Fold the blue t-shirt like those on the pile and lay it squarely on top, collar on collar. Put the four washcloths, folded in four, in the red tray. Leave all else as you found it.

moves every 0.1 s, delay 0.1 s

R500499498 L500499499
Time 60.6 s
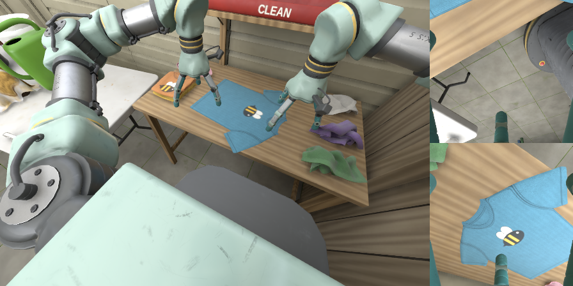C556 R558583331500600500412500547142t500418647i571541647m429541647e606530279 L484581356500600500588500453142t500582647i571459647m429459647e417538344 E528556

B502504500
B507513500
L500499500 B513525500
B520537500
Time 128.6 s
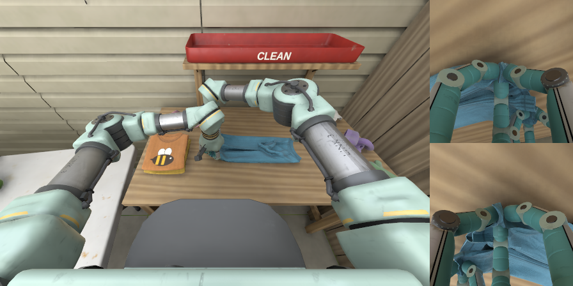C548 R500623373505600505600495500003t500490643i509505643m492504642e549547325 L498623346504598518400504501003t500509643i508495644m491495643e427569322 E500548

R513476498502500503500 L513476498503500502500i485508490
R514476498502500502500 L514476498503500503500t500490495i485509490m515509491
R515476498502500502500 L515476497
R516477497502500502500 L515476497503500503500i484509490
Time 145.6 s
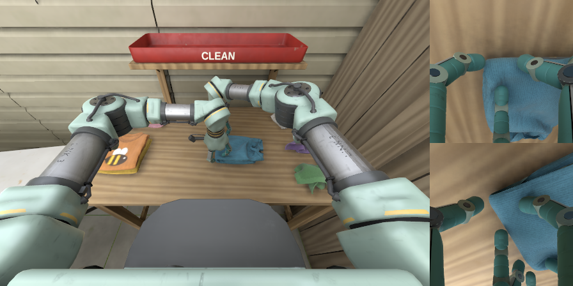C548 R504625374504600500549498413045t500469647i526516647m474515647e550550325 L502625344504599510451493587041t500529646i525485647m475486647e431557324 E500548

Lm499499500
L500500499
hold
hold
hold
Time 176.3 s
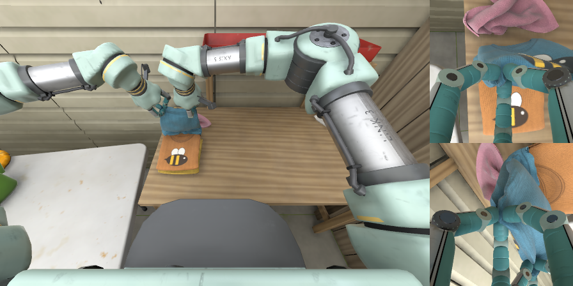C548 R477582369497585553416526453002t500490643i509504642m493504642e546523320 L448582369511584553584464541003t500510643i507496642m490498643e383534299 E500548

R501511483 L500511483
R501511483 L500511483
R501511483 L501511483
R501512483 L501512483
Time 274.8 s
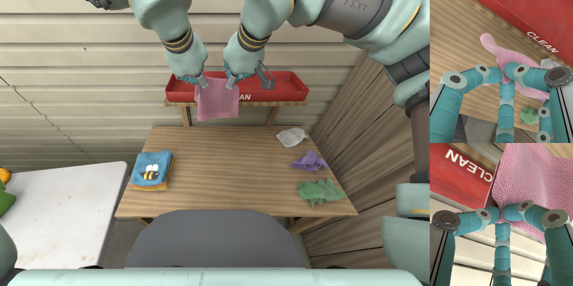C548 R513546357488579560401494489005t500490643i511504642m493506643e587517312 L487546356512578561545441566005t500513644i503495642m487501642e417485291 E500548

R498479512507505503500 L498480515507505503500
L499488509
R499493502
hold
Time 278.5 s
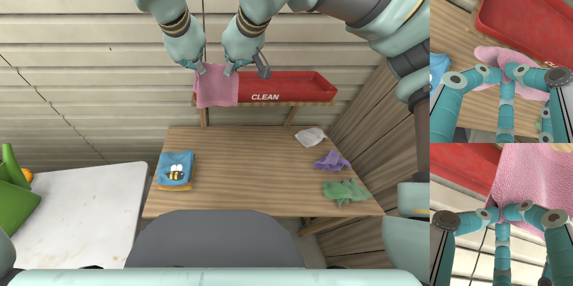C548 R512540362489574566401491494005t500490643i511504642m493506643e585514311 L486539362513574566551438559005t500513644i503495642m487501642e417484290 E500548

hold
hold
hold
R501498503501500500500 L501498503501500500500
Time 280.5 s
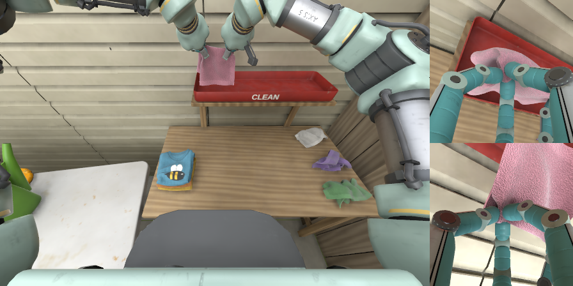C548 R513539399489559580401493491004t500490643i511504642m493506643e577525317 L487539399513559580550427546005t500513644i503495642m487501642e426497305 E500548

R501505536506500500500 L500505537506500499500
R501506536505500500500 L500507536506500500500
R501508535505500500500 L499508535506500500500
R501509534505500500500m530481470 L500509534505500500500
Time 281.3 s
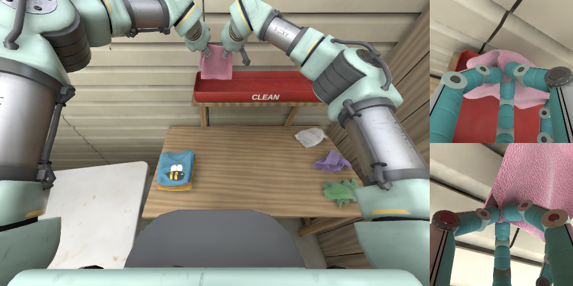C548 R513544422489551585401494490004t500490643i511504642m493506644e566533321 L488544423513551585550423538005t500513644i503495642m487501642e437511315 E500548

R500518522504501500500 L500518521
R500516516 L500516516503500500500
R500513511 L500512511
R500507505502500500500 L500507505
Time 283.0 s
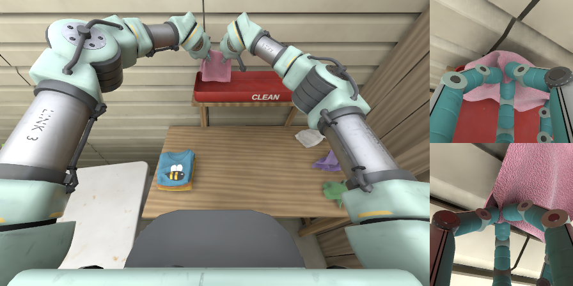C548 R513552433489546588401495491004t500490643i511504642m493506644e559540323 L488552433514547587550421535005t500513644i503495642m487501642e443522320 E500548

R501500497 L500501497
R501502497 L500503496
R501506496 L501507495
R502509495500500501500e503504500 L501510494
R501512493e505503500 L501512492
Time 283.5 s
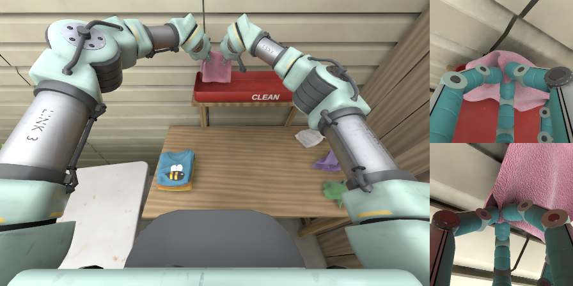C548 R514553433489546588401495491004t500490643i511504642m493506644e560540323 L488553433514547587550421535005t500513644i503495642m487501642e443522320 E500548

R501512491 L500513491
R501512489498500500500 L500512489499499500500
R501511487496500500500 L499511488498499500500
R500510485495500500500 L500509485496499500500
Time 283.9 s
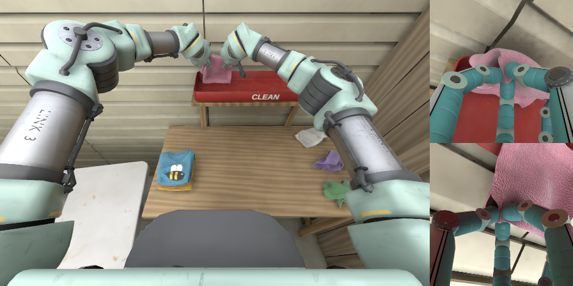C548 R514557430489547587401494491004t500490643i511504642m493506644e563541323 L488558431513547587550421535005t500513644i503495642m487501642e441522320 E500548

R500509484495500500500 L499509483495500500500
R500508483495500500500 L500508482495500500500
R500508483495500500500 L499508483495500500500
R499507483494500500500 L499509483493500500500
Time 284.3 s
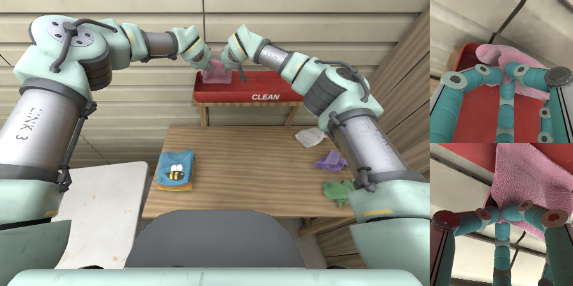C548 R514561426489552585401493491004t500490643i511504642m493506644e566541323 L488561426513552585550423539005t500513644i503495642m487501642e438521319 E500548

R500507484492500500500 L499509483492500500500
R500507484491500500500 L500508483490500500500
R500507483490500500500 L500507483490500500500
R500508483490500500500 L500507484490500500500
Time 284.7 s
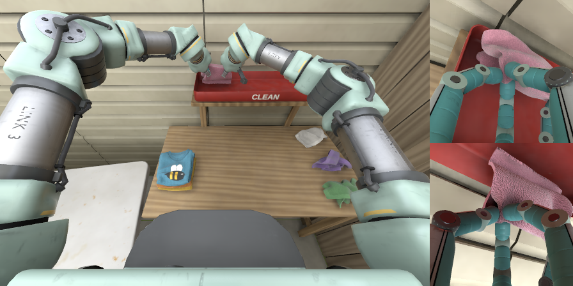C548 R514564421489559580401493492004t500490643i511504642m493506643e568540322 L488564421513559580550427546005t500513644i503495642m487501642e437519319 E500548

R500507484489500500500 L500507484490500500500
R500508484489500500500i467484473 L500508484490500500500
R500507485489500500500 L500507484489500500500
R500508485489500500500 L499508485489500500500
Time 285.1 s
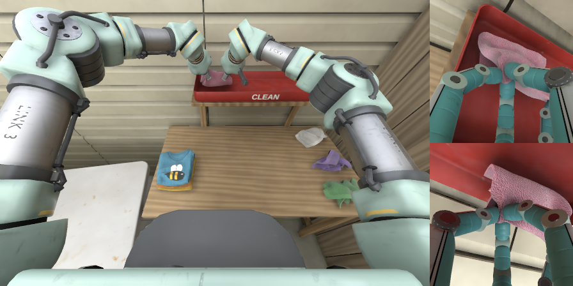C548 R514568416489569571401491493004t500490643i512504642m493506643e568538322 L488568416513569571550433555005t500513644i503495642m487501642e436518318 E500548

R500507486489500500500 L499507485488500500500
R500507486488500500500 L499508486488500501500
R500507487488500500500i467484472 L500507486488500500500
R500506488489500500500 L500507487489500500500
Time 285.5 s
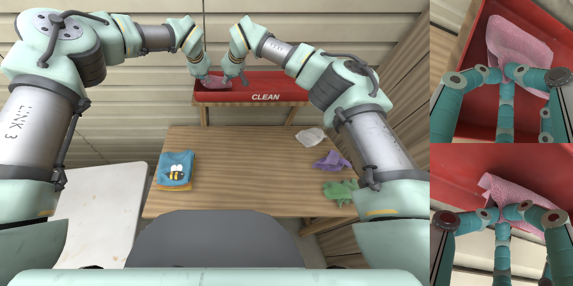C548 R514570412489577563401491494004t500490643i512504643m493506643e567537322 L488571412513577563550440563005t500512644i503495642m487500643e437519318 E500548

R499506489490500500500 L500506489490500500500
R499504491492500500500 L500505491492500500500
R500503492494500500500 L500503493494500500500
L500501494m536513471
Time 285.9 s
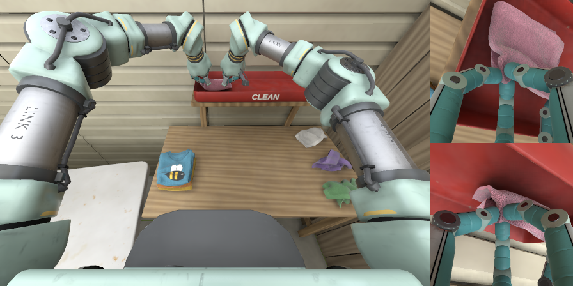C548 R514573409489583554401490495004t500490643i512504643m493506643e565536322 L488573409513583555550447569005t500512644i502495642m487500643e439520319 E500548

hold
hold
hold
hold
R499499497498500501500 L499499497498500500500
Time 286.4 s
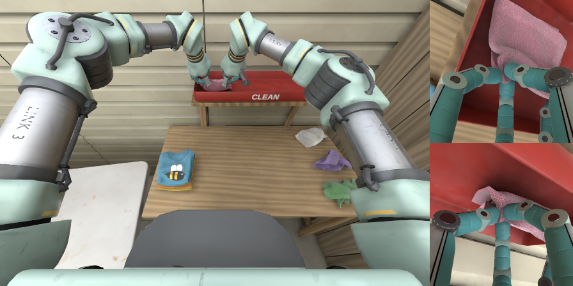C548 R514573408489584553401490495004t500490643i512504643m493506643e564536322 L488573408513584553550449570005t500512644i502495642m487500643e439520319 E500548

R499499495496500501500 L499499496496501500500
R499500494494500501500 L499499495494501500500
R499499493494500500500t500524484i468485474m528482473 L500499494494501500500t500474483i476518474m534512473
R499499494495500500500t500522486i471486478m526483476 L500499494494500500500t500477485i478516478m532511477
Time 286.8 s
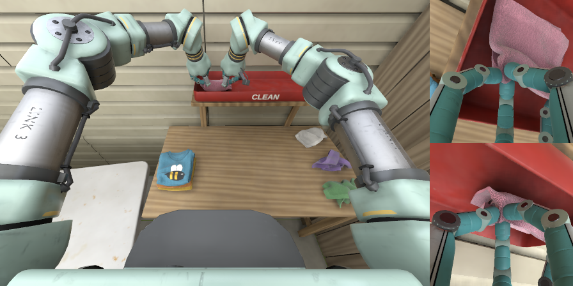C548 R514574407488586549401489496004t500490643i512504643m494506643e563535322 L488574408513586549551452571005t500512644i502495642m487500643e440520319 E500548

R500499494496500500500t500519489i474488482m522485481 L500499494495500500500t500480488i481515482m529509481
R501499495496500500500t500514493i479491488m517488487 Lt500485492i487512488m523506487
R501499495t500512494i482493490m514490489 L499499495498500500500t500487493i489510490m521504489
R500498496498500500500t500508496i486495493m510493493 L499498495498500500500t500491496i494507494m516501493
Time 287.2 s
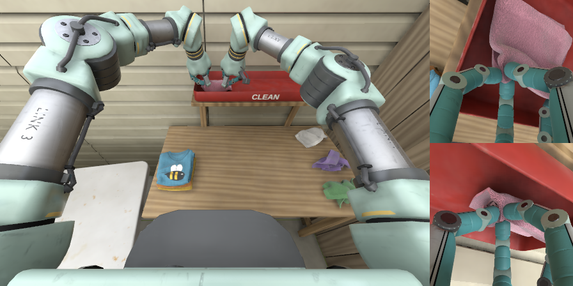C548 R514574406488589545401488496005t500490644i512504644m493506644e561534322 L488574407513589544551456574005t500513644i503495642m486500643e442521320 E500548

R500498496t500498500i497501499m498499499 Lt500500499i505501501m505495500
R500498496498500500500t500491502i504505502m491503502 L499498496498500500500t500506502i513496504m498491503
Rt500490503i506506503m489504503 L499498496t500509502i515496504m496490503
R500498496498500500500t500489502i508507503m488506503 L499498496498500500500t500510503i514495503m493491502
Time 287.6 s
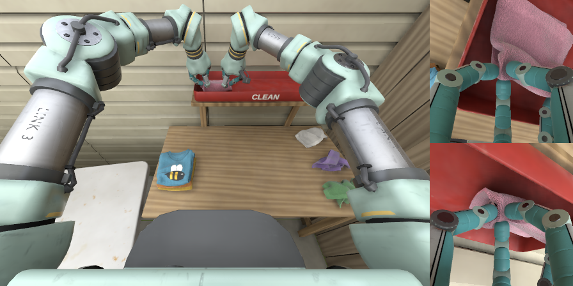C548 R514574406488590543401488496013t500484645i513507645m488507645e561534322 L488574406513590543551457575014t500516645i511492645m486494645e443521320 E500548

R501498496t500494501m493504502 L499498496t500506501i508497501m495496501
R501498496499500500500i504503500m496502500 L500498496498500500500t500503500i504498500m496498500
R501498497499500500500t500499500 L500498496i501499500m498500500
hold
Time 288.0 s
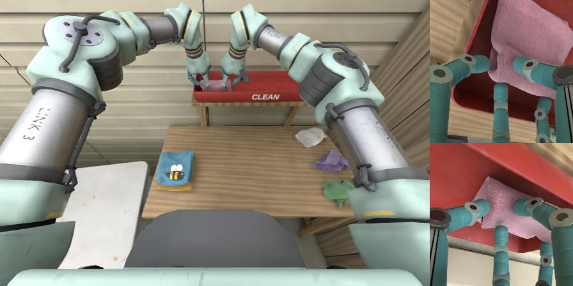C548 R514574405488590541401488496031t500476647i520512647m480512647e560533322 L488573405513590541551459576031t500524647i521489647m480488647e443521320 E500548

R500498498499500500500
hold
hold
hold
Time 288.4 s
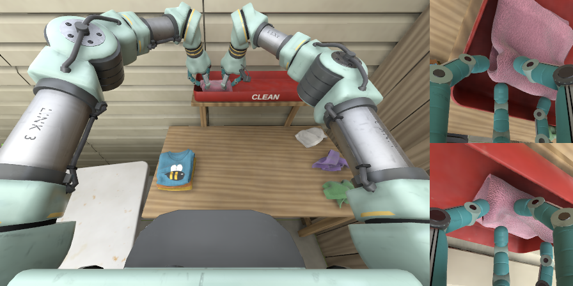C548 R514573405488591540401488497032t500476647i521512647m479512646e559533322 L488573405513591540551459576032t500524646i521488647m479488647e444521320 E500548

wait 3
R501499497
hold
hold
R500499497
hold
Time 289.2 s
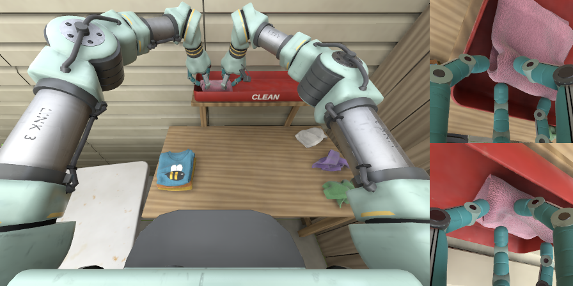C548 R514573405488591540401488497032t500476647i521512647m479512646e559533322 L488573405513591540551459576032t500524646i521488647m479488647e444521320 E500548

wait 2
R500495497 L499496497
R501492497 L499492497
R501486496 L498486496
R501481495500500499500 L498482494
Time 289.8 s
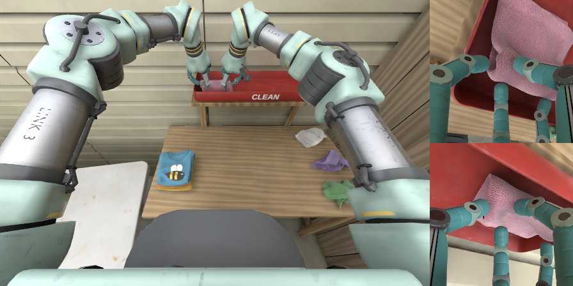C548 R514572405488591540401488497032t500476647i521512647m479512646e559533322 L487572405513591540551459576032t500524646i521488647m479488647e444521319 E500548

R502477493 L498478492499500500500
R503474491 L497475491
R504474490499500500500 L496473489498500500500
R505473489498500500500 L495473488
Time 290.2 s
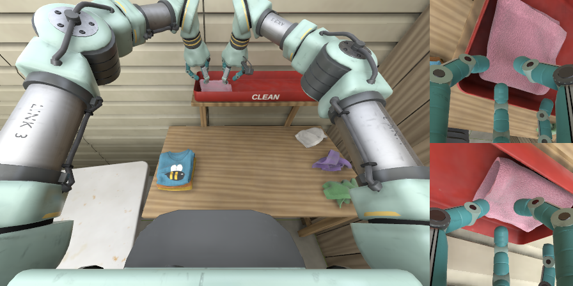C548 R515565403489591540401489497032t500476647i521512647m479512646e559529321 L487565404513591540551460576032t500524646i521488647m479488647e444517318 E500548

R505475488 L494476487498500500500
R505477488498500500500 L494478488
R504482489 L495483489
R503487490 L496487491499500500500
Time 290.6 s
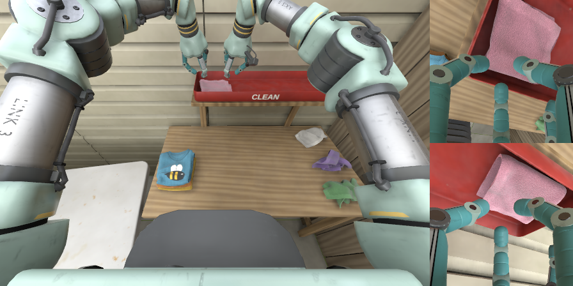C548 R516558400489592538401489497032t500476647i521512647m479512646e559523320 L485558401513592538551461577032t500524646i521488647m479488647e443513316 E500548

R502492493499500500500 L498492493
hold
hold
hold
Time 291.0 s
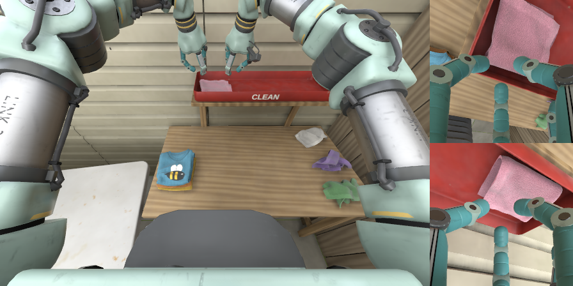C548 R517555399489592537401489497032t500476647i521512647m479512646e560521319 L484556399513592537551462577032t500524646i521488647m479488647e442511315 E500548

hold
B500494500
B500485500
B500474500
L507499497500500501500 B499463499
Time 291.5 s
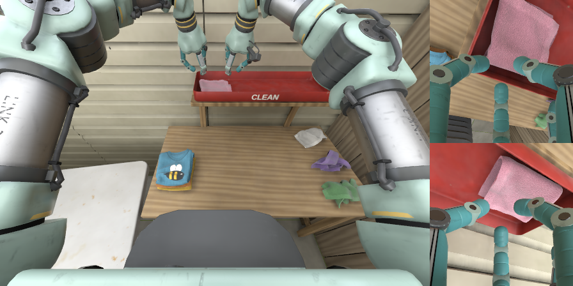C548 R517555399489592537401490497032t500476647i521512647m479512646e562521319 L485556399513592537550461577032t500524646i521488647m479488647e445511315 E500548

B499454498
B499447499
B500441499
B500437499
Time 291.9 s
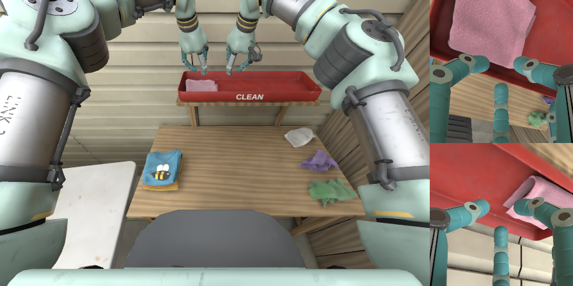C548 R518555399489592537401489497032t500476647i521512647m479512646e562521319 L485556399513592537551462577032t500524646i521488647m479488647e444511315 E500548

B500437499
B499438499
B499440498
B499444498
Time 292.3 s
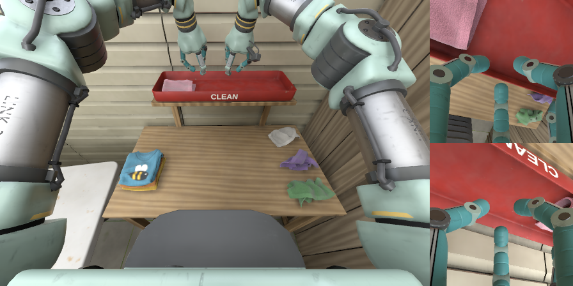C548 R517556399489592537401489497032t500476647i521512647m479512646e560521319 L484556399513592537551462577032t500524646i521488647m479488647e442511315 E500548

B499450499
B499458499
B500467499
B500478500
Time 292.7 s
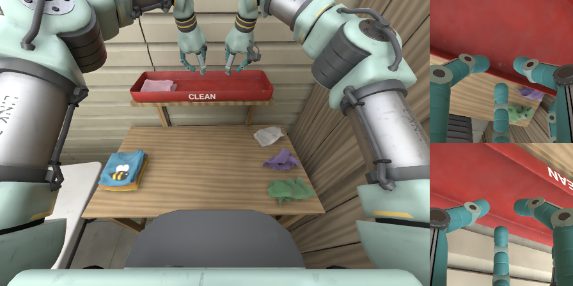C548 R517555399488592537401488497032t500476647i521512647m479512646e558521319 L484555399512592537551462577032t500524646i521488647m479488647e441511315 E500548

B500490500
hold
hold
hold
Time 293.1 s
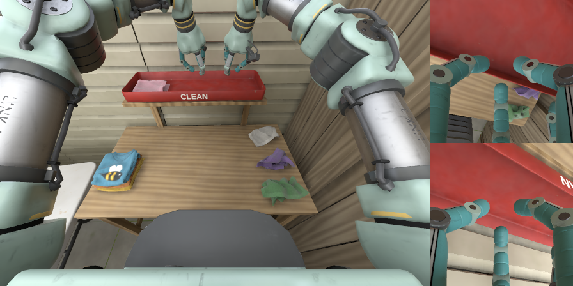C548 R516556399488592537401489497032t500476647i521512647m479512646e558521319 L483556399512592537551462577032t500524646i521488647m479488647e440511315 E500548

hold
hold
hold
hold
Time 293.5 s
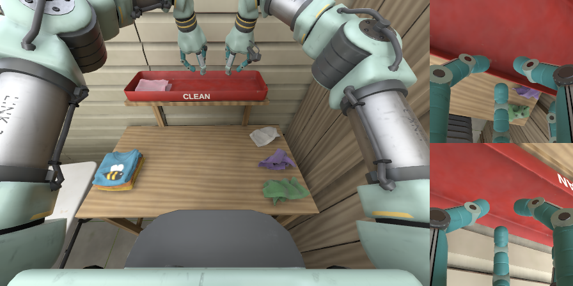C548 R517555399489592537401489497032t500476647i521512647m479512646e560521319 L484555399513592537551462577032t500524646i521488647m479488647e443511315 E500548

hold
hold
L498499489499500501500
L498499479498500502500
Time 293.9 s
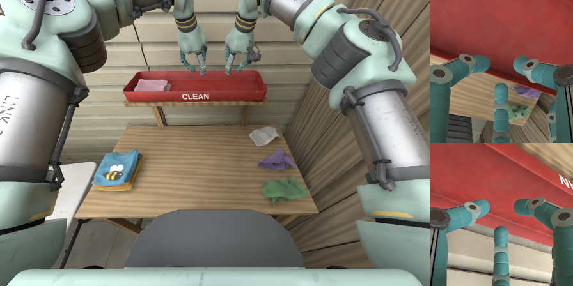C548 R517555399489592537401489497032t500476647i521512647m479512646e560521319 L484556399513592537551462577032t500524646i521488647m479488647e443511315 E500548

L498500465497501503500
L497502454495501504500
L497504443494502505500
L498507437492502506500
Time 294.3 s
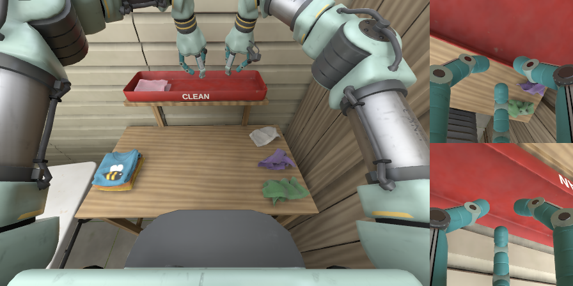C548 R517555399489592537401489497032t500476647i521512647m479512646e560521319 L484556391510593534552466578032t500524646i521488647m479488647e436506312 E500548

L498510436492502507500
R501499498 L499512440491502507500
L500514446492502505500
L501517452493503503500
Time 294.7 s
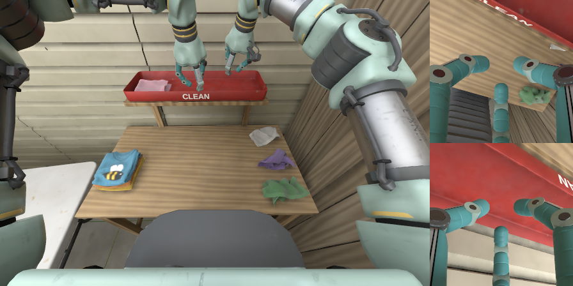C548 R517555399489592537401489497032t500476647i521512647m479512646e560521319 L483559371504596527556476579032t500524646i521488647m479488647e428500307 E500548

L503523457494503500500
L505531460495504498500
L509541463496504496500
L513548466496504495500
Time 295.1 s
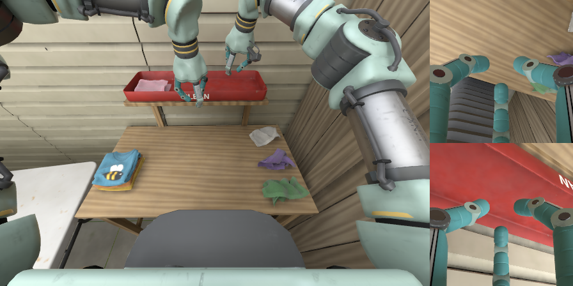C548 R517555399489592537401489497032t500476647i521512647m479512646e560521319 L484566357503598520559482579032t500524646i521488647m479488647e423499306 E500548

L517554468496504495500
L520559470496504495500
L523562472497504495500
L525563473497504495500e511537522
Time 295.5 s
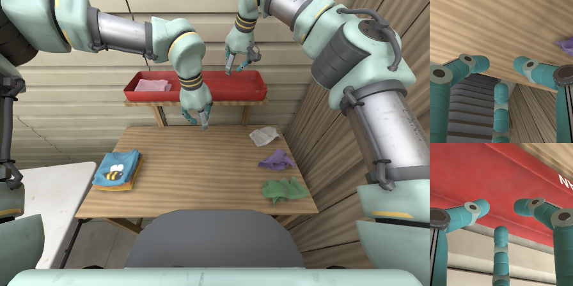C548 R517555399489592537401489497032t500476647i521512647m479512646e560521319 L489583347509598516562482577032t500524646i521488647m479488647e421507310 E500548

L527562474497504495500e515540522
L528560476497504495500e518540521
L528556477497504495500e520541519
L529551479498504496500t500501500i501499500m499500500
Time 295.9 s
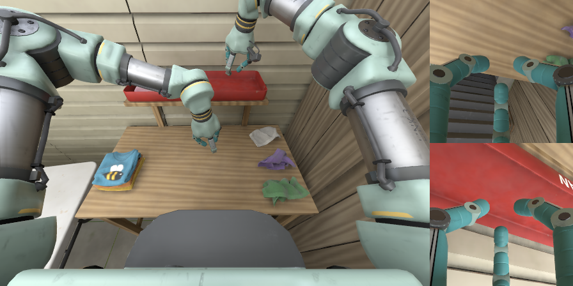C548 R517556399489592537401489497032t500476647i521512647m479512646e560521319 L497604339515598512564481575032t500524646i521488647m479488647e424519317 E500548

L531546479499503497500
L533543480t500502500m498499500
L537541481500501499500i501499500
L540540481500502499500t500502500i502499500m498499500
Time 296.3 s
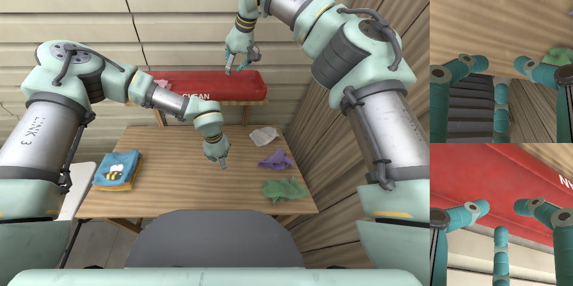C548 R517555399489592537401489497032t500476647i521512647m479512646e560521319 L507620332519598509566481573034t500525646i522488647m478488647e433530322 E500548

L543539482
L546538483501501499500t500502500i502499500m498499500
L549537484501501499500m499499500
L552535484t500502500m498499500
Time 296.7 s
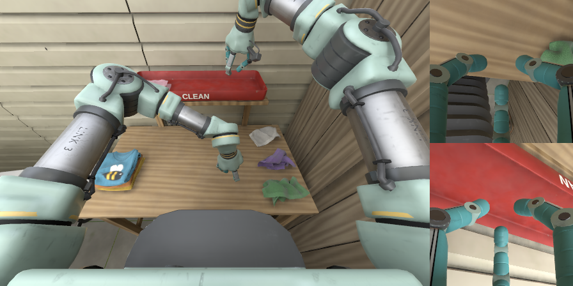C548 R517555399489592537401489497032t500476647i521512647m479512646e560521319 L520633327520598508567480572038t500527646i524487647m476487647e447541324 E500548

L555534485501502500500i501499500m499499500
L557532486i501499500m499499500
L554529488501502500500t500501500i501499500
L550525490501501499500
